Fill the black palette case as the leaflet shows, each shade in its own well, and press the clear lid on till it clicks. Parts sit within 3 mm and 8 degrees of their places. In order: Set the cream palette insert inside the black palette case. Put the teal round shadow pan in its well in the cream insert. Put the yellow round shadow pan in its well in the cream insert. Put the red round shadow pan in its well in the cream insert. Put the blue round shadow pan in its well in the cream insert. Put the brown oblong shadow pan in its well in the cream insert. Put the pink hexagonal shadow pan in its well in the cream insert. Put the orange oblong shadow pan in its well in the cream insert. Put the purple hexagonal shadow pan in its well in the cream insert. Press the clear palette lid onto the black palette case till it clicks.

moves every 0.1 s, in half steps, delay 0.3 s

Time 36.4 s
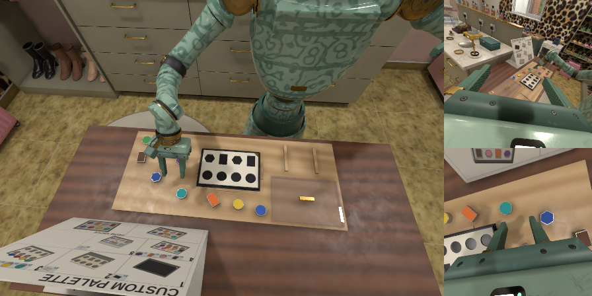C559 R460659318494590458401499511047e454631410 L613573336414521453452502588110e700610397

R509500481500498500500
hold
hold
hold
hold
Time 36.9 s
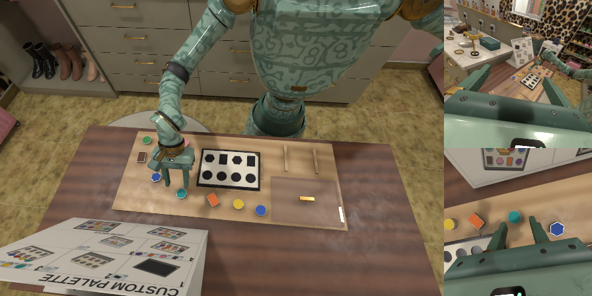C559 R463660310496591459400499507047e457631402 L613573336414521453452502588110e700610397

R505512486
R509526473499498499500
R509532476
R505532486e520516494
R503522494499500501500
R500512500
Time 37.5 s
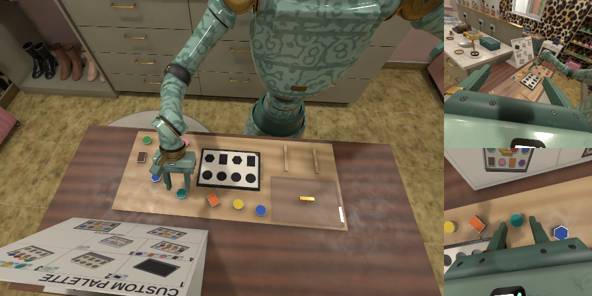C559 R465663307497591459400499506047e459632399 L613573336414521453452502588110e700610397

hold
hold
hold
R500500500500500500460
R500500500500500500460
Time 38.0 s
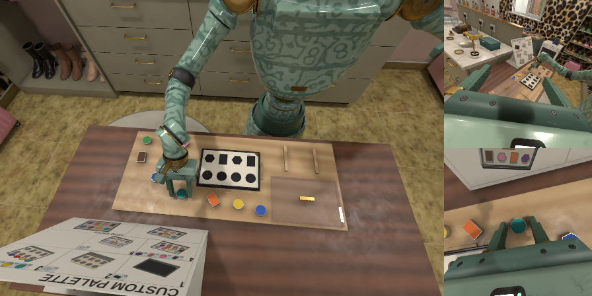C559 R465668305497591458400499506047e462634399 L613573336414521453452502588110e700610397

R501500501500500500461
hold
hold
hold
R500474500500494500500
R507452501500486500500
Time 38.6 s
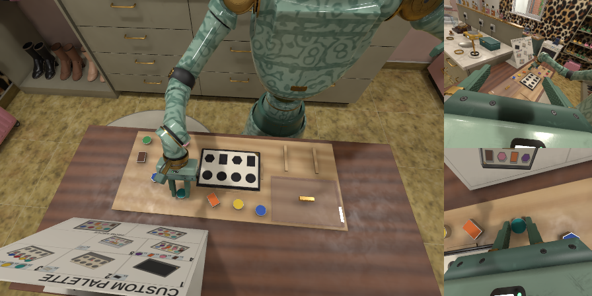C559 R465668305496591458400499506032e462634399 L613573336414521453452502588110e700610397

R536452509500476500500
R567464517500468500500
R587480522501464499500e508506500
R595494522501464499500e517514497
R597500523501464499500e517514497
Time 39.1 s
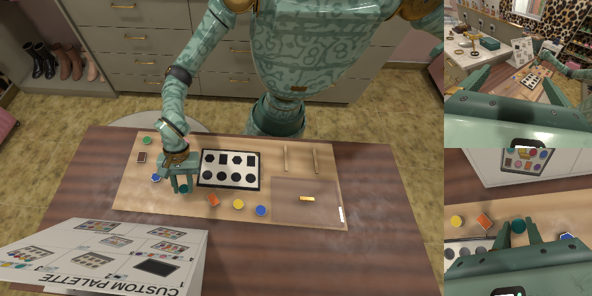C559 R471660307502591458400498492032e460632398 L612573336414521453452502588110e700610397

R598500525501464499500e518512495
R597498526499464499500e520512491
R595498525499466499500e522512488
R594500523501466499500e527510484
R588500523501466499500e528510482
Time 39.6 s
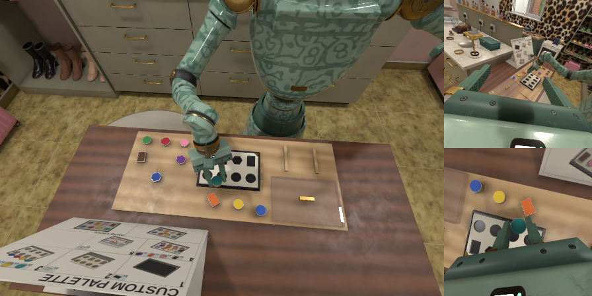C559 R497658313516591461409499459032e464634397 L613573336414521453452502588110e700610397

R573504520500474500500
R548510513500486500500
R524520507
R509528503500498497500
R500520500
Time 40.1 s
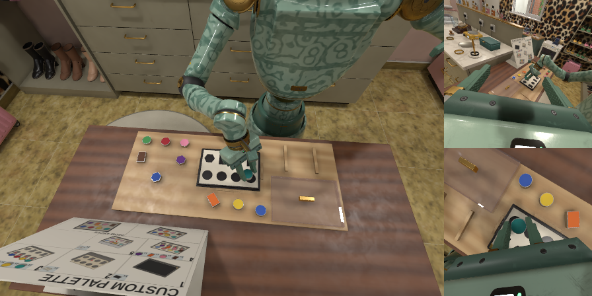C559 R520659318526591467424499435032e470638393 L613573336414521453452502588110e700610397

hold
hold
hold
hold
R500506500
R500512500
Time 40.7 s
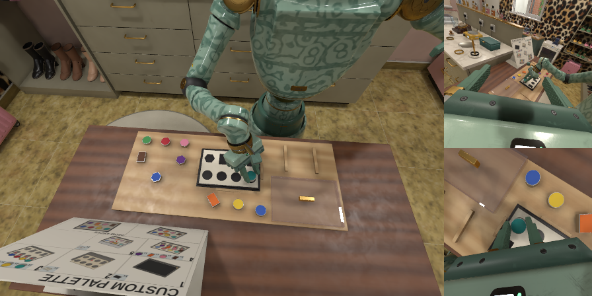C559 R522664319528590468425500434032e472640395 L613573336414521453452502588110e700610397

R500512500
R500510500
R500508500
R501508501
hold
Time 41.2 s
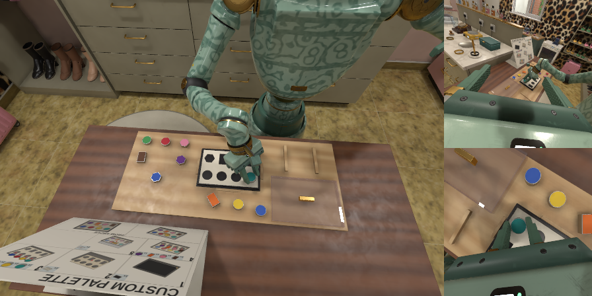C559 R522666318528591468425500434032e473640396 L613573336414521453452502588110e700610397

hold
R500502500500500500510
R500502500500500500505
hold
hold
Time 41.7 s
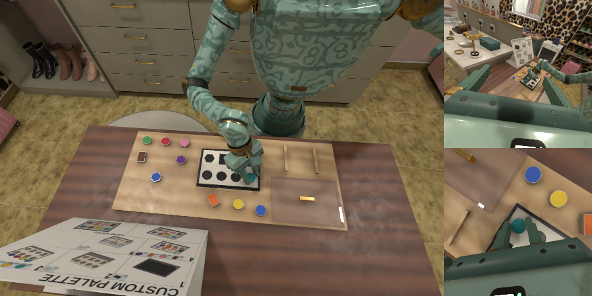C559 R522667318528590468425500434034e473641396 L613573336414521453452502588110e700610397

R500488500500504500500
R500464500500510500500e501494487
R491458483500518500510e504490476
R476472455501528501500e509488467
R465486436501534501500e516488463
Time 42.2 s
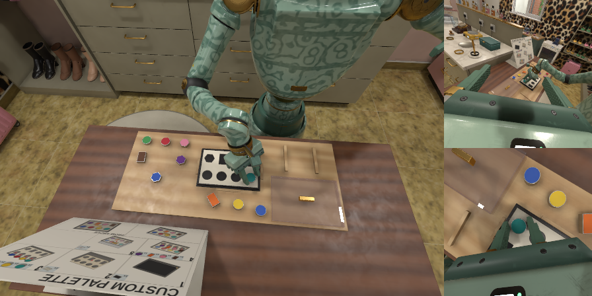C559 R522665318527590467423500436037e473641396 L613573336414521453452502588110e700610397

R462496430499536501500e520488464
R466498434499530501500e519488468
R469498443499520501500e515486470
R479498461497512500500
R488498483
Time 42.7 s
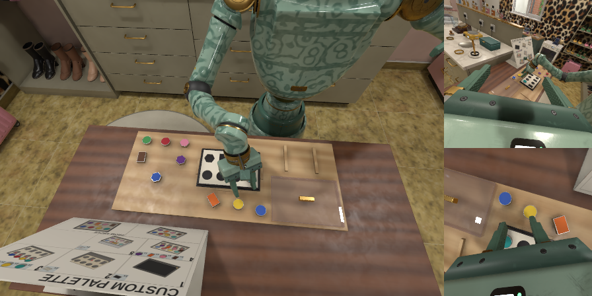C559 R514660304516591461409499460047e476638387 L613573336414521453452502588110e700610397

hold
R500498500500500500500
hold
hold
hold
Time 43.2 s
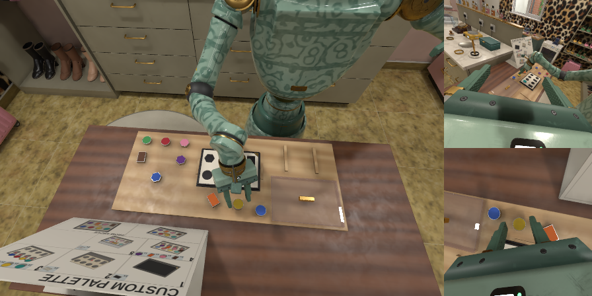C559 R510660297513591460406498467047e478635383 L613573336414521453452502588110e700610397

R501514501
R501530501
R500534500
R500530500
R500520500
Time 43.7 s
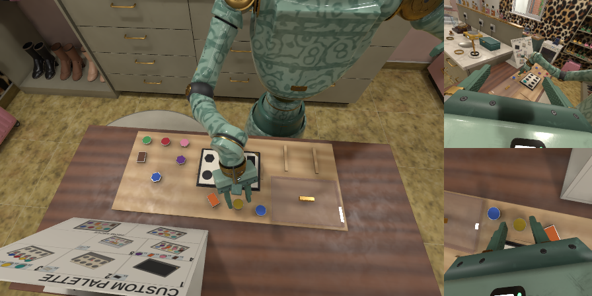C559 R511662297513591460406499467047e479636383 L613573336414521453452502588110e700610397

R501510501
hold
R499500501
R499500501500500500460
R500500500500500500460
